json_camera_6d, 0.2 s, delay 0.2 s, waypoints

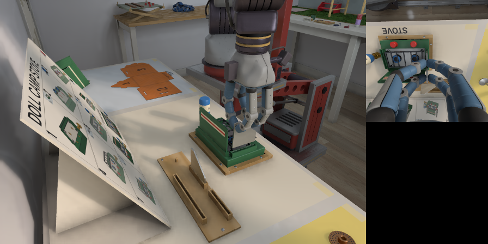R 128 0 546, 4 86 51, 44 45 -78, 0, tips 18 -7 146, 18 6 146, -18 8 146, -18 -8 146. Base. Camera 393, -4 -86 -51
{"arm": {"position": [0.128, 0.000, 0.546], "rotation": [0.899, -0.252, 0.358, 0.436, 0.450, -0.780], "gripper": 0.000, "thumb": [0.018, -0.007, 0.146], "index": [0.018, 0.006, 0.146], "middle": [-0.018, 0.008, 0.146], "ring": [-0.018, -0.008, 0.146]}, "base": [0.000, 0.000, 0.000]}

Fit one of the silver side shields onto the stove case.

{"arm": {"position": [0.130, 0.002, 0.548], "rotation": [0.900, -0.251, 0.356, 0.434, 0.451, -0.780], "gripper": 0.001, "thumb": [0.018, -0.005, 0.145], "index": [0.018, 0.002, 0.144], "middle": [-0.018, 0.004, 0.144], "ring": [-0.018, -0.004, 0.145]}, "base": [0.000, 0.001, 0.000]}
